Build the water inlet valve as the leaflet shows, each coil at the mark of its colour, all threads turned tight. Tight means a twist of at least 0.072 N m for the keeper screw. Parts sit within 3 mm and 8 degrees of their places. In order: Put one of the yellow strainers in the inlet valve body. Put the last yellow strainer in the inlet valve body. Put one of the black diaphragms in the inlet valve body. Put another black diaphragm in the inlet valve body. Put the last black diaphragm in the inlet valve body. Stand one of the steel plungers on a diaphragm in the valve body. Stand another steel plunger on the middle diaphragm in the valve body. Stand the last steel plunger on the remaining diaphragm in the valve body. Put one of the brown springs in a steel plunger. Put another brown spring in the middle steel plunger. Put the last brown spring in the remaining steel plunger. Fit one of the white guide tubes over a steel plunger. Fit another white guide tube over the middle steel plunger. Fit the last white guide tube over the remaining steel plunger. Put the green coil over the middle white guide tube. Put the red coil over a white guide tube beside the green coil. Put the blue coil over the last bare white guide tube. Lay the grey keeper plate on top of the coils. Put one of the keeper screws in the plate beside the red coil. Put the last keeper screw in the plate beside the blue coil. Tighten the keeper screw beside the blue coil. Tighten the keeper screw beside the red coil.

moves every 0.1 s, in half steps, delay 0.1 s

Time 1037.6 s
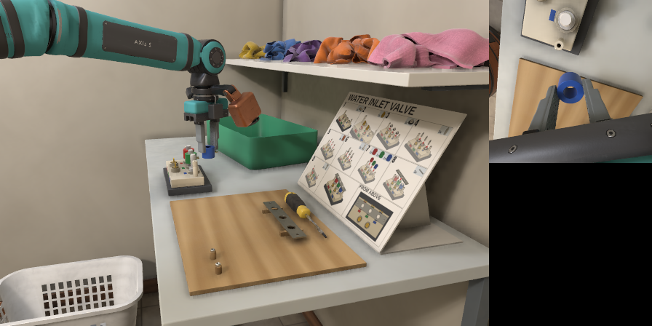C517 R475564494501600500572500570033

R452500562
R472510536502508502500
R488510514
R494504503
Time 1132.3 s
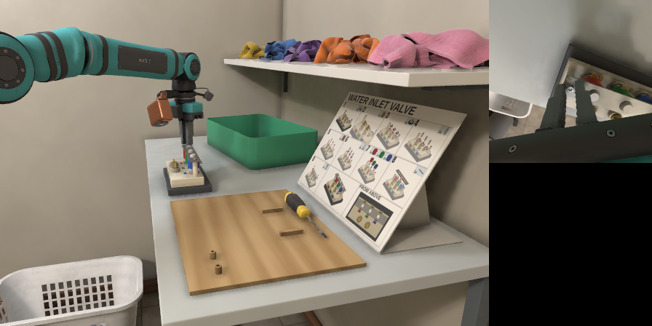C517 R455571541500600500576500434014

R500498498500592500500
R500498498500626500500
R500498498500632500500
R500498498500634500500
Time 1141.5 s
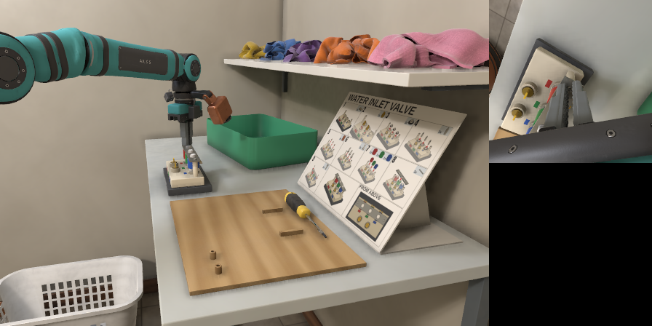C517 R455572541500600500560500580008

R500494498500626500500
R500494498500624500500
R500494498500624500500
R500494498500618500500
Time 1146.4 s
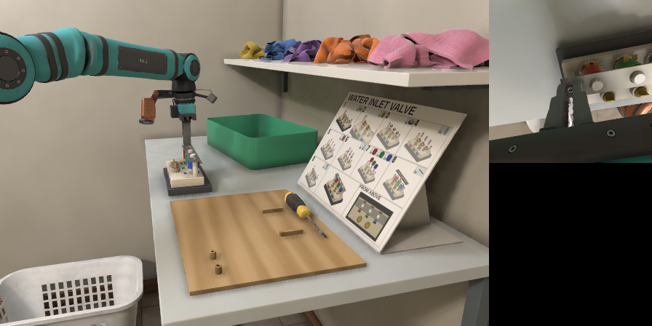C517 R456572541500600500520500402007

R500496498500632500500
R500496498502632500500
R500496498502632500500
R500496498502634500500
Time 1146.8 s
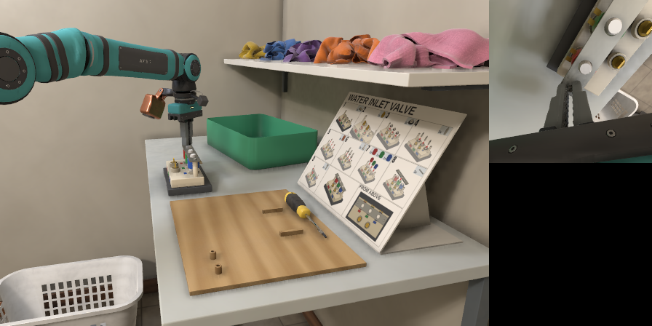C517 R456572541500600499440499420007

R500496498502634500500
R500496498502634500500
R500496498502632500500
R500496498500632500500
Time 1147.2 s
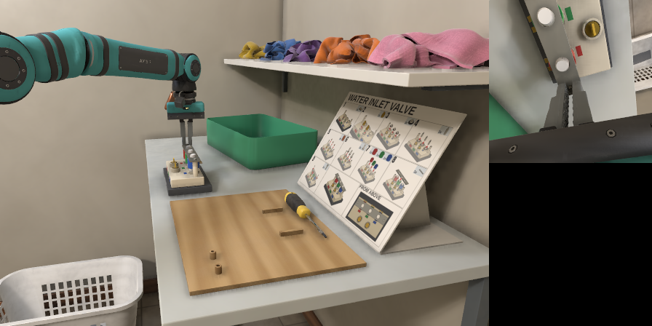C517 R455572541500600500400500491007

R500496498500632500500
R500496498500632498500
R500496498500632498500
R500496498500634498500
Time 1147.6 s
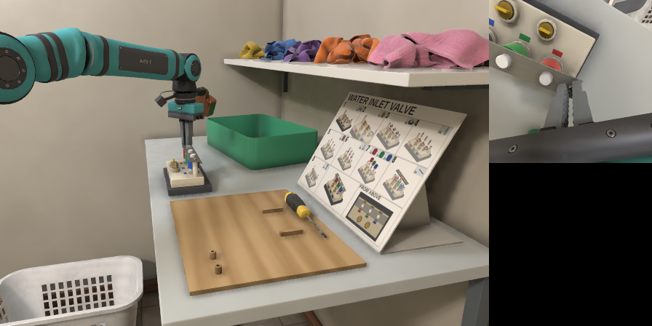C517 R455572541499600500426499568007

R500496498500634500500
R500496498500634500500
R500496498500632500500
R500496498500632500500
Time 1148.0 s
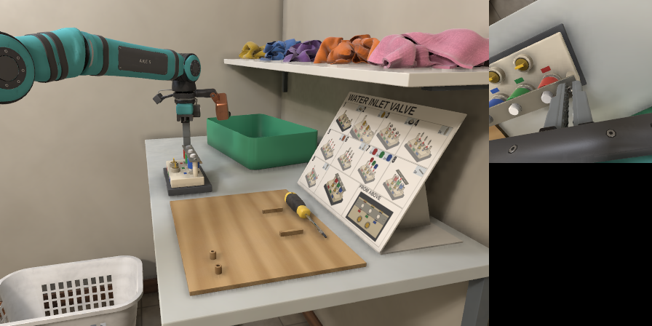C517 R455572541500600500501500600007

R500496498500632500500
R500496498500632500500
R500496498500632500500
R500496498500634500500
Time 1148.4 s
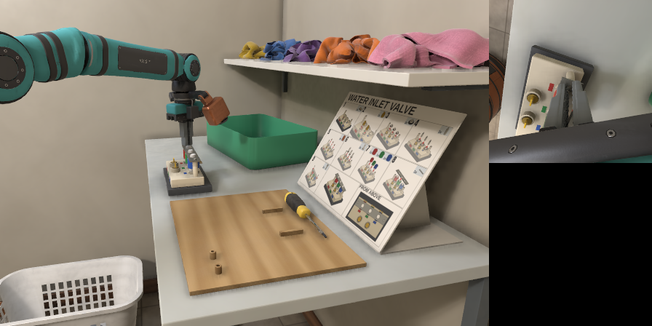C517 R455572541500600501575499566007

R500496498500634502500
R500496498500626502500
R500496498500586502500
hold
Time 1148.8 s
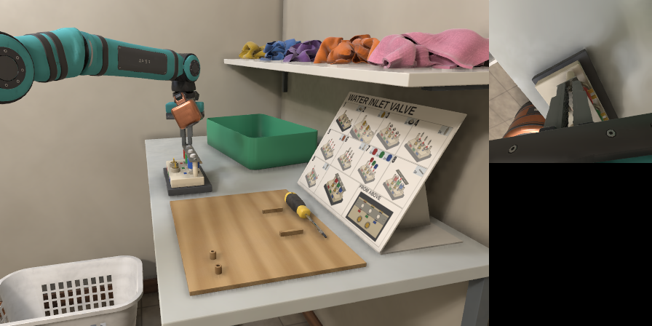C517 R455572541500600500599500490007

hold
R500496498500502500500
hold
hold
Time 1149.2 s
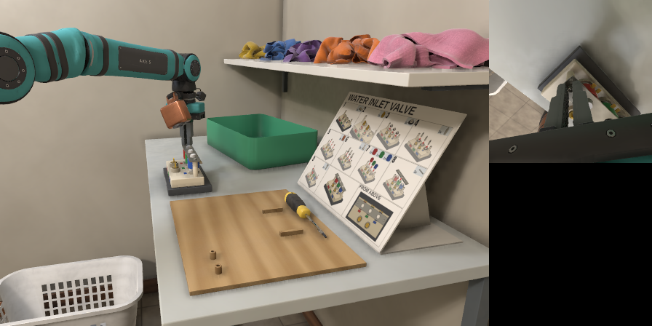C517 R455572541500600500596500472007

R500496498500454500510
R500496498500406500506
R500496498502372500500
R499496496502368500500
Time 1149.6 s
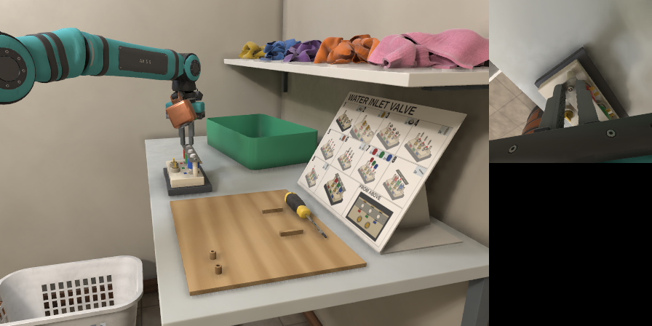C517 R455572541500600500600500496013

R499496496502368500500
R497496496500368498500
R500498498500366498500
R498496498500366498500
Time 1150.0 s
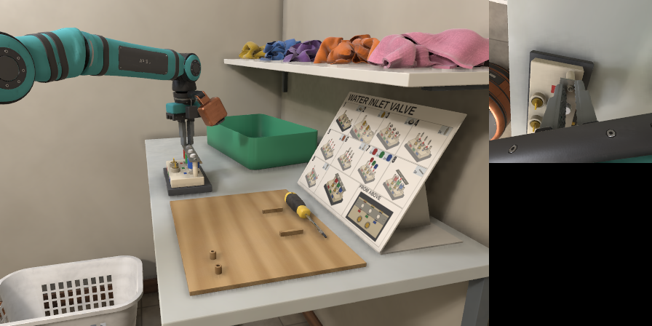C517 R456572541500600500570500571013

R500496498500366500500
R499496496502368500500
R499498496502368500500
R499496496502368500500
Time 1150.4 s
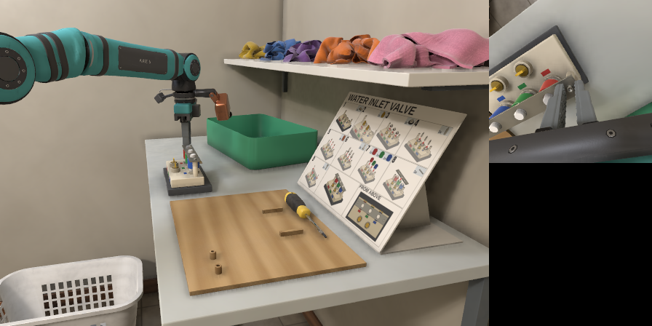C517 R455572541500600500494500600013

R500496498500366500500
R500496498500366500500
R500498498500366500500
R500496498500368500500
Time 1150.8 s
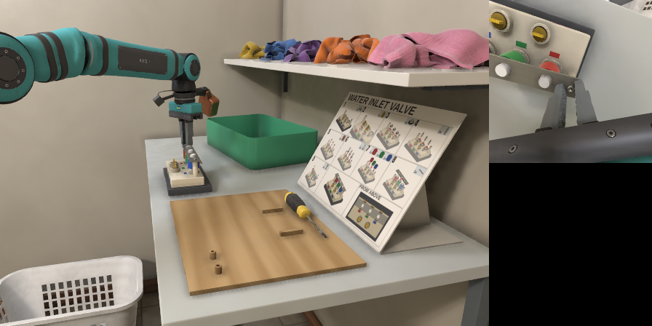C517 R455572541500600500422500562013

R500496498500368500500
R500496498500368500500
R499498496500366500500
R499496496500366500500
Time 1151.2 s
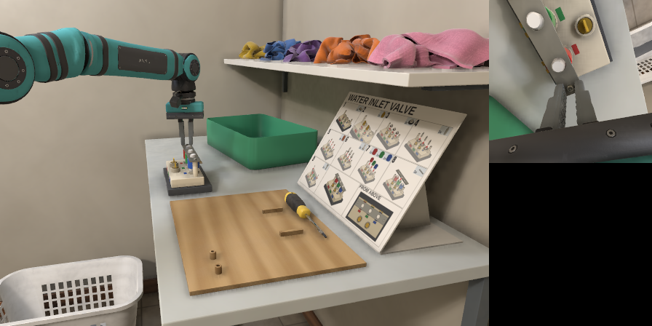C517 R455572541501600500401501484013

R499496496500368502500
R500496498500368502500
R500498498500368500500
R500498498500366500500
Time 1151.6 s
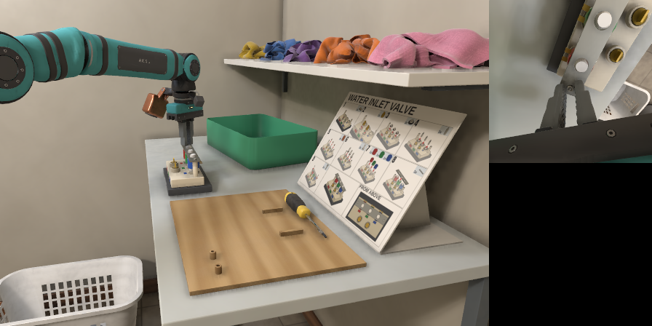C517 R455572541500600500446500416013

R500496498500366500500
R500496498500368500500
R500496498500368498500
R499496496500376498500
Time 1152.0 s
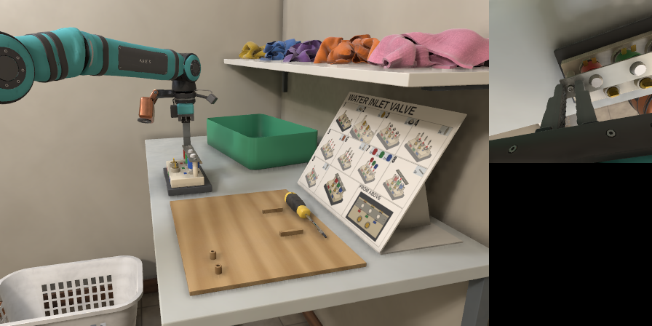C517 R455572541500600501526501404013

R500496498500412498500
hold
hold
hold
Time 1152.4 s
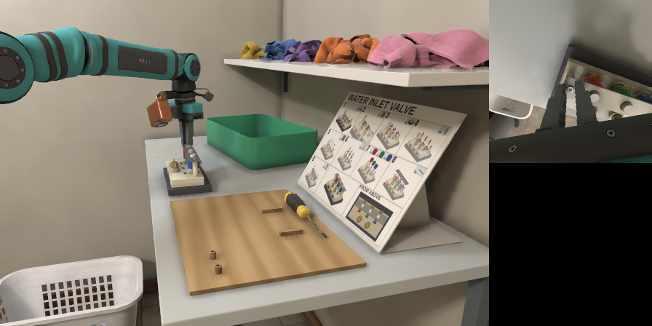C517 R456572541500600501576500435013

hold
R499496496500546500487
R499496496500592502500
R497496496500626502500
